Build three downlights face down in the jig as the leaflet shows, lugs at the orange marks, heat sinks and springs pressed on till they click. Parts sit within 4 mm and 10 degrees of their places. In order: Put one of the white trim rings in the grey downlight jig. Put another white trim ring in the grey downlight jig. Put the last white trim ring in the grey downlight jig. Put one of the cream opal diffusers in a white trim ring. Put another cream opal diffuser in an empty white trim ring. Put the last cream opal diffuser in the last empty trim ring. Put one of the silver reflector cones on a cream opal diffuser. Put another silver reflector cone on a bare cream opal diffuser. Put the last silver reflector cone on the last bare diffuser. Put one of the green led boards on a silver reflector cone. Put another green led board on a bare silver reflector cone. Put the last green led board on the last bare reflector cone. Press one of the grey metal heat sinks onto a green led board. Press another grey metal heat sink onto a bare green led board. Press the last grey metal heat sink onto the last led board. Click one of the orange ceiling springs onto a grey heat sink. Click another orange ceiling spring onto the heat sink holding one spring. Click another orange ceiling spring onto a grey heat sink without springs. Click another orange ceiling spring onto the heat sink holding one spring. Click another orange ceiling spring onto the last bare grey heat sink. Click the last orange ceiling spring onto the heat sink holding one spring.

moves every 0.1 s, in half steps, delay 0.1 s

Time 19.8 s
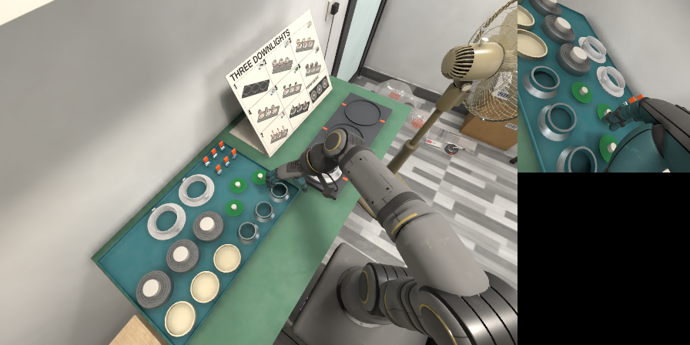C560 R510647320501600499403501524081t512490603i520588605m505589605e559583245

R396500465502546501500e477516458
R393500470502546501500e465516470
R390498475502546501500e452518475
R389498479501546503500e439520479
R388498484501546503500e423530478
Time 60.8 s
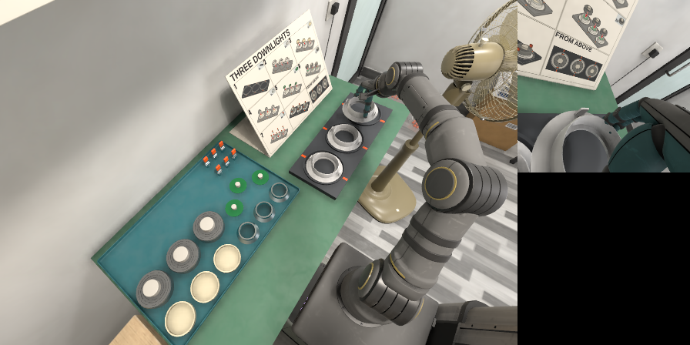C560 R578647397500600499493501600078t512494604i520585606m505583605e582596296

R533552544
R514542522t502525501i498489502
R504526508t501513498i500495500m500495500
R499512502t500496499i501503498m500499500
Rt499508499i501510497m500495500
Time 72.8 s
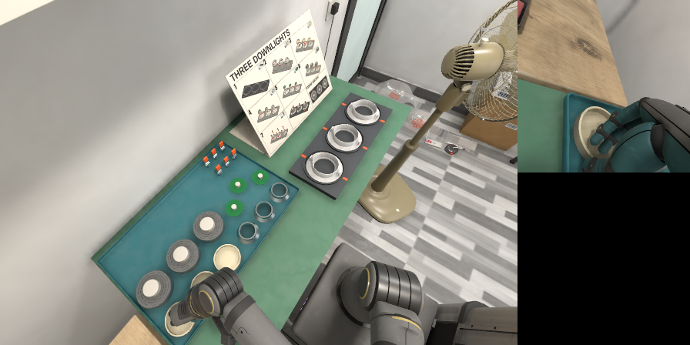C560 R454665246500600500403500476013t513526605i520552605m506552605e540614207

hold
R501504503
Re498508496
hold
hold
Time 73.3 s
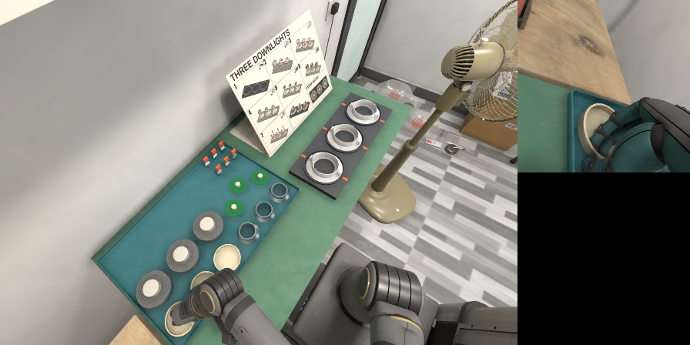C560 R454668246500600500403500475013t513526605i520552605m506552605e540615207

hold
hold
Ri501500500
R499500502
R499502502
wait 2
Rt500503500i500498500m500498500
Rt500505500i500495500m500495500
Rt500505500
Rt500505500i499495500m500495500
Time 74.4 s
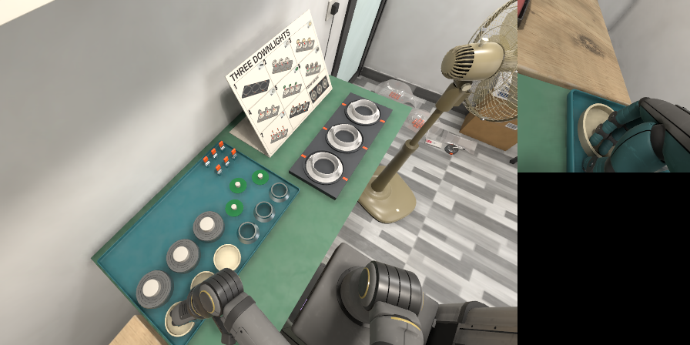C560 R454668245500600500403500476010t513528605i521550605m506551605e539615207

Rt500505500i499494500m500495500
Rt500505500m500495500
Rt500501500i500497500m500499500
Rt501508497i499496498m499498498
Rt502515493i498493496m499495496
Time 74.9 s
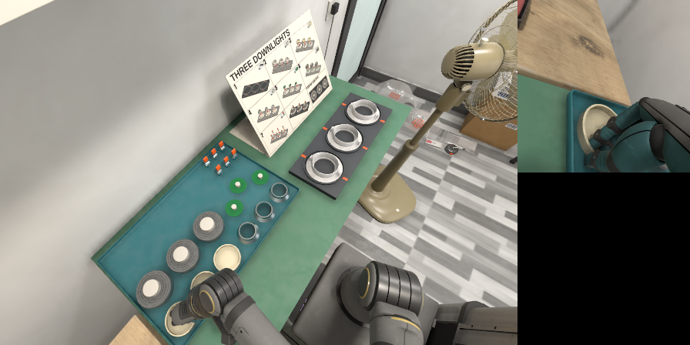C560 R454667245500600499403500476000t513532605i520545606m506545606e539615207

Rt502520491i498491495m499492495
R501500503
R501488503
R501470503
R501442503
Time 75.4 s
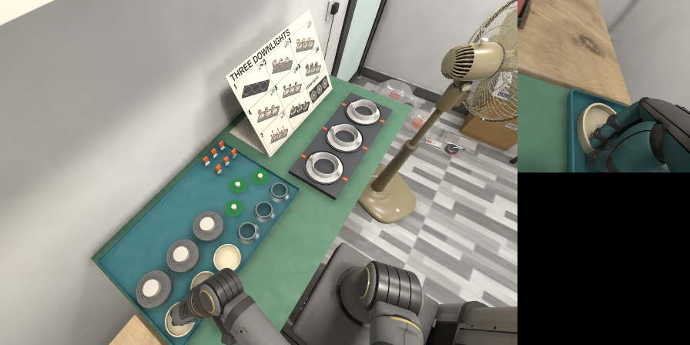C560 R454667246500600500403500476000t513534604i521544605m505545604e539615207

R504420505500502500500
R521408523501508498500e514480507
R544410546499516497500e515486503
R568432574499526494500e509504494
R585456590497532493500e501514491
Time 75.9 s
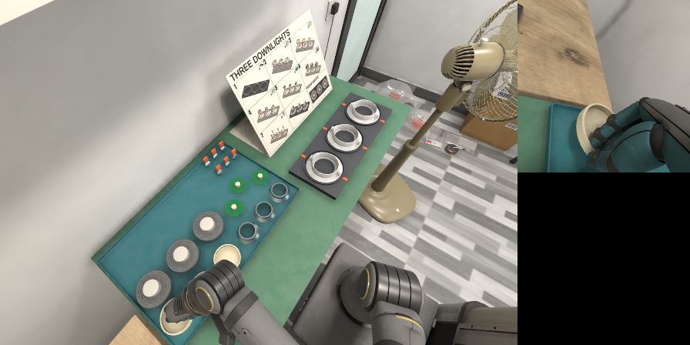C560 R457652249501600500402501479000t513534604i521544605m505545604e542611208

R592478600497534493500e496514492
R596490602499534494500e496504499
R597496603499534494500e492496504
R597500603499536494500e496484514
R597500603498536492500e490480519
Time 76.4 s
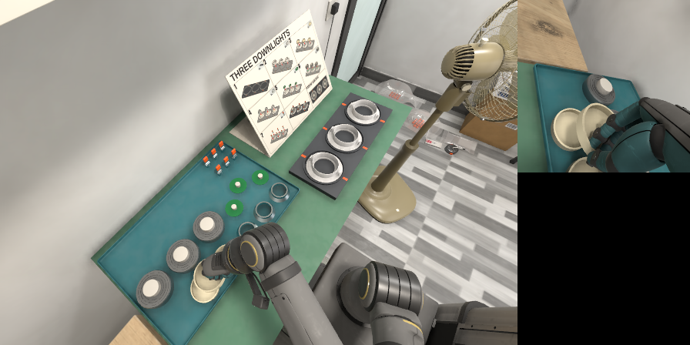C560 R476646268504600498400504503000t513534604i521544605m505545604e542613207

R597500603498536492500e482478527
R596500605498534492500e472478532
R596500605500534493500e466476537
R597502603500534493500e463474545
R597500603500536493500e465470553
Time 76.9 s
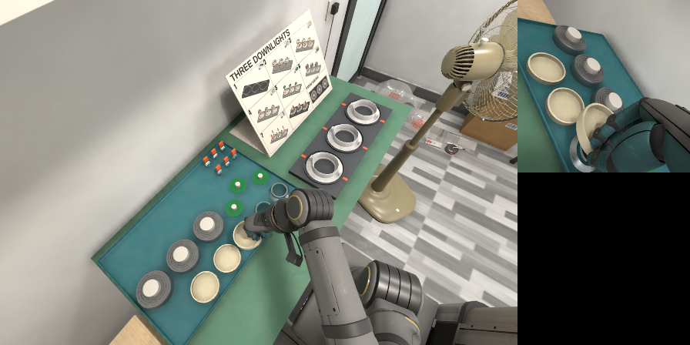C560 R497646290507600495405509529000t513534604i521544605m505545604e538608213

R597502603499536494500e465466563
R596500605500536493500e471460572
R597500603500534493500e476458580
R597500603498534492500e486456587
R597500603500534493500e495456590
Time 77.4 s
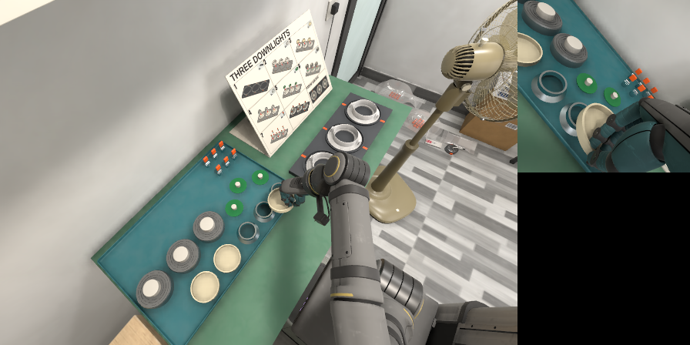C560 R518645311510599491416513552000t512534604i521544605m505545604e532600227

R597502603500534493500e507456594
R597504603501528496500e524454598
R596508602501520496500e542454600
R588512592501512498500e556458592
R573516577
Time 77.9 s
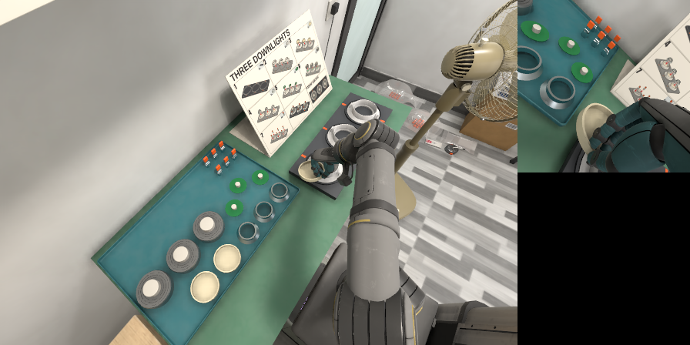C560 R539646333511599487430517569000t512534604i521544605m505545604e535589247

R550520555
R530522534
hold
R503508507501500498500
hold
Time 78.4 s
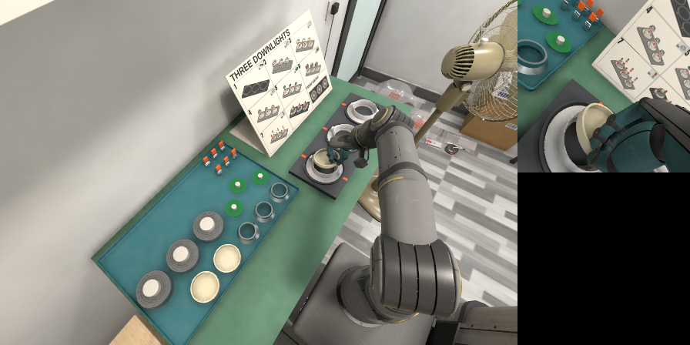C560 R550650344511599487432517571000t512534604i521544605m505545604e546584259

R499502502
hold
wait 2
R499502502499500497500t503518492i497491496
R501506503497498491500
R501510503493498488500
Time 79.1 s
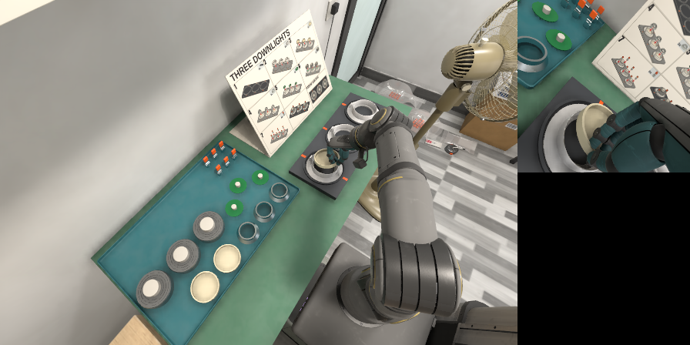C560 R550651344512598487432518571000t513534604i520544605m505545604e546584259

R501512503
R502512501498500496500
R500512500
R499512502
R499512502
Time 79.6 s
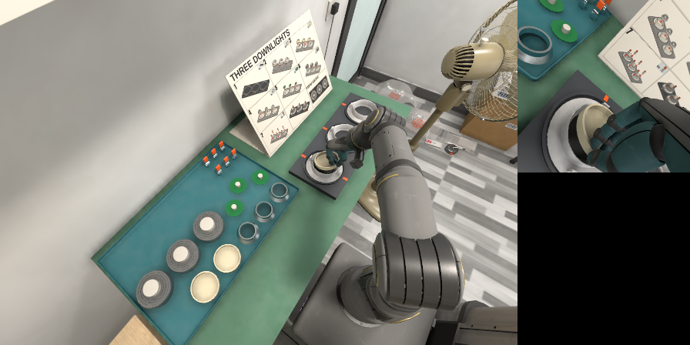C560 R551653344517597485432523570000t513534604i520544605m505545604e547584260

R499512502
R499512502
R499512502e498500503
R500512500
R500512500
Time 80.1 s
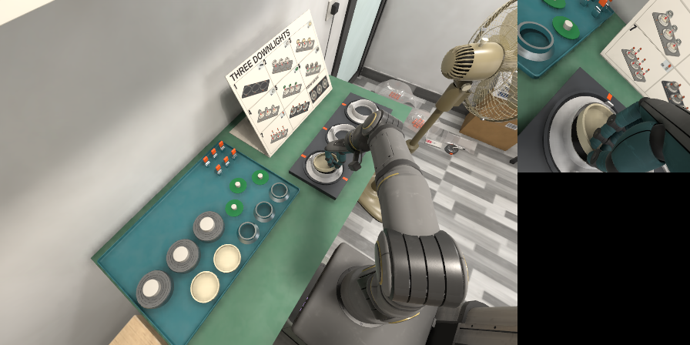C560 R551656344517597485432523570000t513534604i520544605m505545604e548584261

R499512502
R499510502t503513495i498493498m499494498
hold
hold
hold
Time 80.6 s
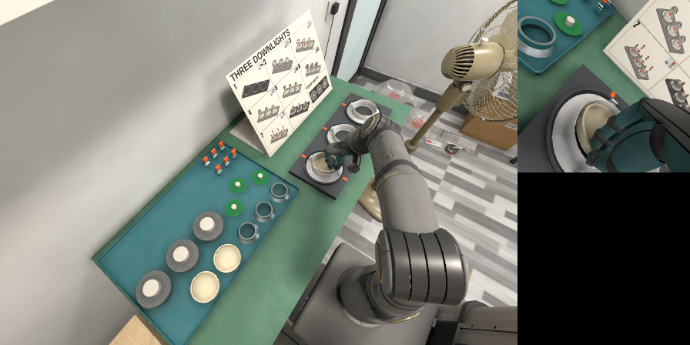C560 R551658344517597485432523570000t513534604i520545606m505545605e548583262

R499500502t502510496i499494497m500495497
R498500503t501504499i499498499m500498499
R497500505t500499500i500501500m500501500
R496500507i500502500m500502500
R494498506t500499500i500502500m500502500
R494496506t500498500i500503500m500503500
R494488506t500495500i500506500m500505500
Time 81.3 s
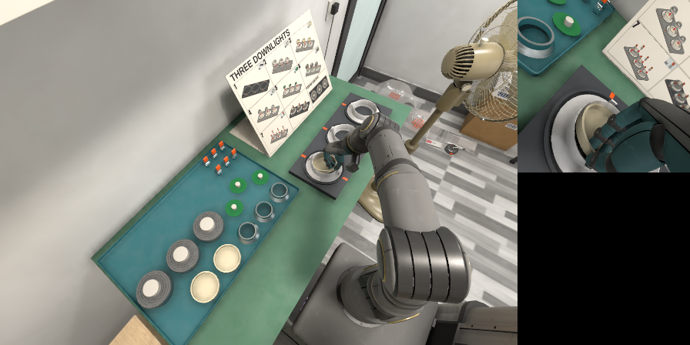C560 R550658345517597485432523570002t513532604i520546605m505547605e549583262

R496482507502500501500t500494500
R498480503509500511500t500496500
R500480500519500522500
R501482498524500528500
R503486499521500526500
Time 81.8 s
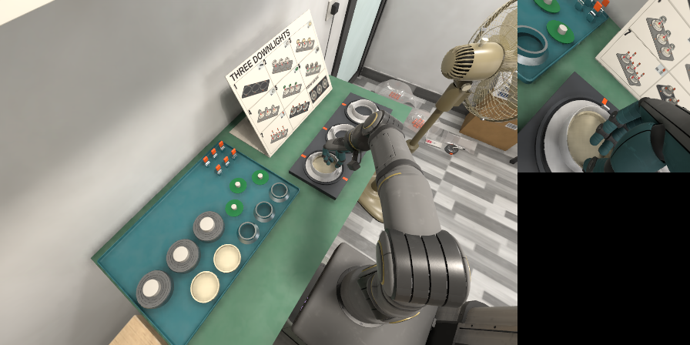C560 R549655345512599490431516571013t512526605i520552605m505552605e548583260

R503492499513500516500
hold
hold
hold
R499500502500500500500
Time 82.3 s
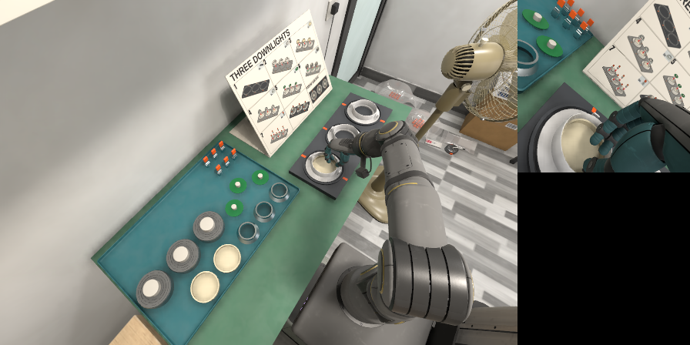C560 R549653345500600500430500572013t512526605i520552605m505552605e548583257

hold
R499492502
R498482499e486504496
R486468488e466510482
R468462469e444520461
R443462445500494500500e437530439
R424472423500482500500e442536425
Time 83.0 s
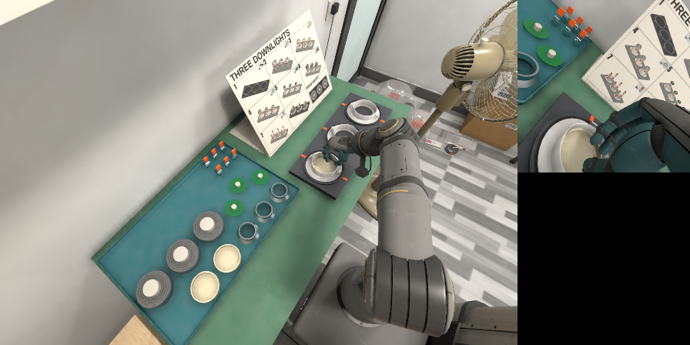C560 R546648342501600500430500572013t512526605i520552605m505552605e543585255

R410482411499470502500e455540420
R406490407499462502500e469540420
R404496405499460502500e483538421
R405498404497458501500e493538423
R403500404497458501500e502536425
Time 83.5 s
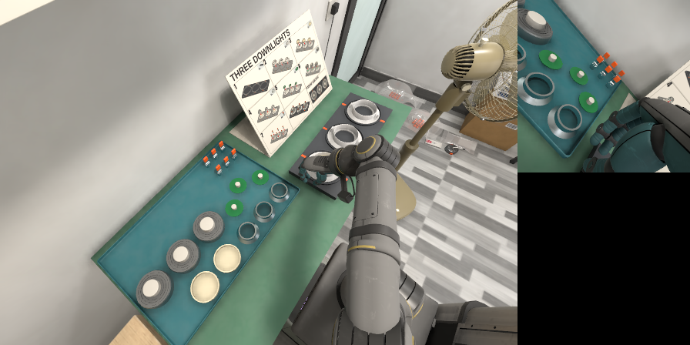C560 R527644323500600501416500554013t512526605i520552605m505552605e533594237

R404500405497458501500e510534430
R404500405499458502500e517532434
R404500405499458502500e523528441
R403502404499458502500e527526448
R403500404497458501500e529520457
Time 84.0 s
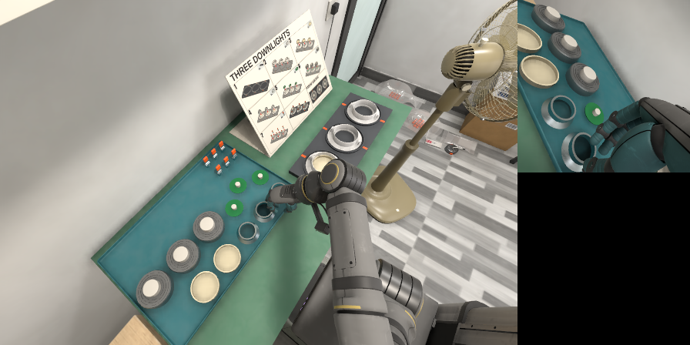C560 R506644302500600501403500526013t512526605i520552605m505552605e534602222

R404500405497458501500e528516466
R405500404497458501500e527510474
R404504405499460502500e523506479
R403508404499460502500e518500488
R405520408499462502500e512500493
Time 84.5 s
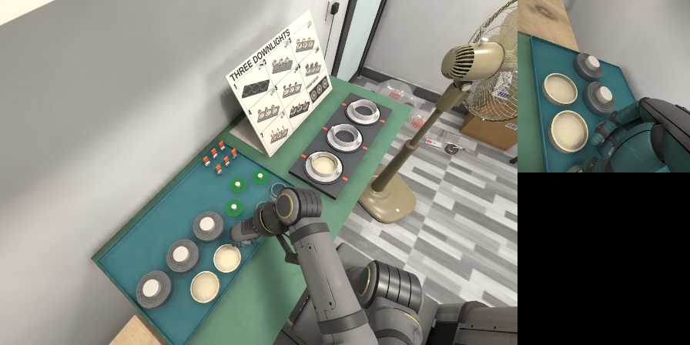C560 R485645282500600500400500496013t512526605i520552605m505552605e540605214

R408536410499466502500e503504495
R423554425499476502500e497510493
R442568442499486502500e495514489
R463568466e494514491
R482556483
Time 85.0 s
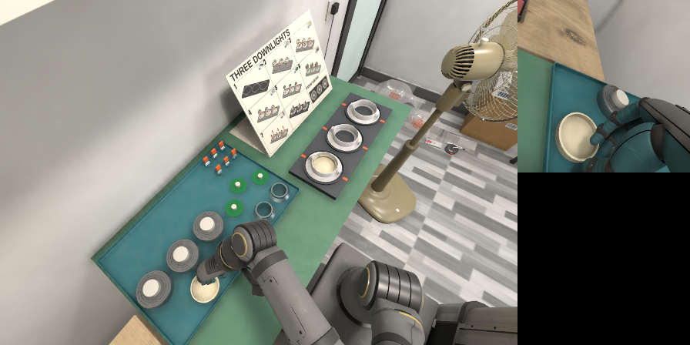C560 R468654265500600500403500476013t512526605i520552605m505552605e540607212

R493536496
hold
hold
hold
hold
R501510503
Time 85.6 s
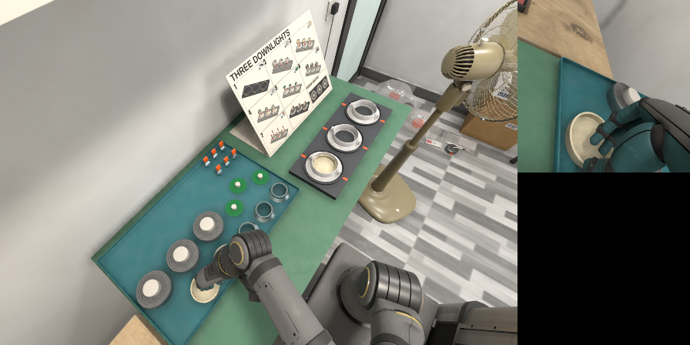C560 R467661263500600500403500476013t512526605i520552605m505552605e540608211

R501520503
R501530503
R502532501
R501528503
R501520503
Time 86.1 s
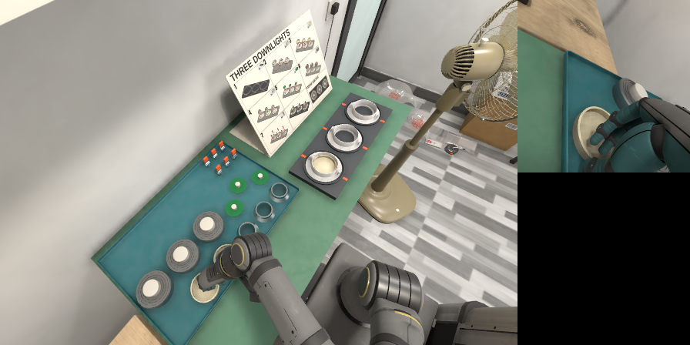C560 R467666263500600500403500476013t512526605i520552605m505552605e539608212

hold
R501504503
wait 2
Rt500506500i500495500m501495500
hold
Ri500495500
